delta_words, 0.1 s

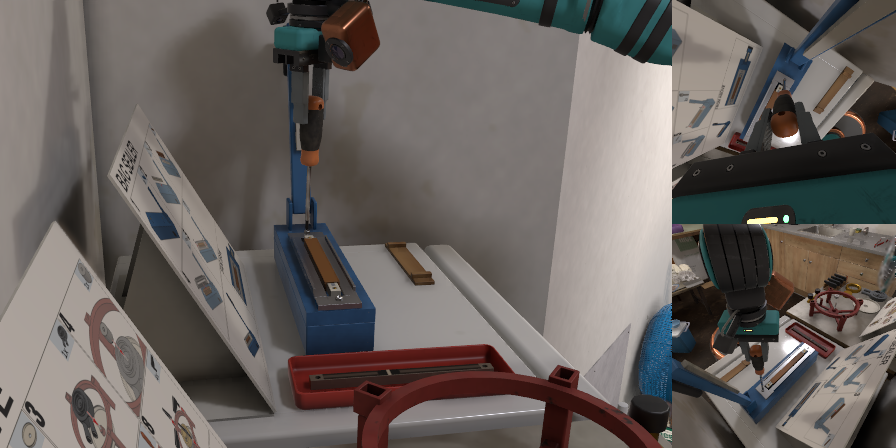R -34 172 1053, -2 100 3, 60 -1 80, 31. Camera 429, 1 31 95, 100 -2 0

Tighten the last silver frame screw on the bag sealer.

R left 1 down 6 ccw 7 close 9
